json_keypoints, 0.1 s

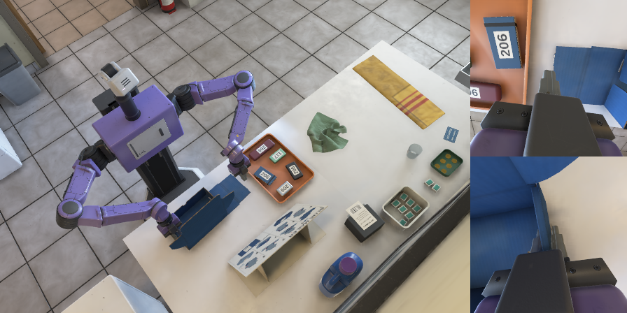R 504 -159 25, 49 2 -87, 5 -100 1, 14. L 480 247 69, 21 3 -98, -3 -100 -3, 0. Base. Camera 1125 -175 1637, -42 26 -87, 63 77 -8
{"right": {"points": [445.7, -160.4, 129.3, 503.4, -141.7, 24.4, 505.2, -175.5, 24.8]}, "left": {"points": [454.3, 243.6, 186.5, 479.7, 236.7, 69.0, 480.2, 256.6, 69.6]}, "base": [0.0, 0.0, 0.000]}

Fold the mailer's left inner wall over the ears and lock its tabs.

{"right": {"points": [447.0, -161.8, 121.9, 506.6, -144.3, 18.1, 508.3, -176.1, 18.6]}, "left": {"points": [461.1, 250.9, 148.6, 486.2, 244.7, 31.0, 485.0, 265.1, 31.4]}}
